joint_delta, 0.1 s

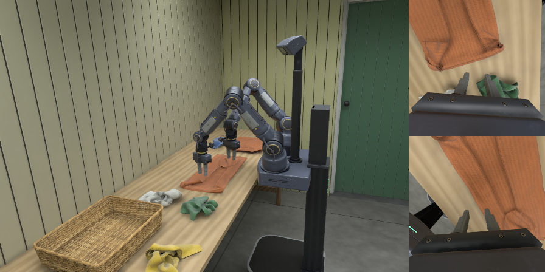R joints -23 46 18 109 -43 48 5, 365 21 941, 2 -2 -100, 92 -39 3, 36. L joints 10 31 -1 105 -28 43 -101, 449 288 933, 1 -1 -100, -93 37 -1, 36. Torso joints 570. Base. Camera -236 1719 1612, 40 -87 -28, -91 -41 -5

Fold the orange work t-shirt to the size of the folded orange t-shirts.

R567470504510491503401500 L484492490512505497546500 B500500500
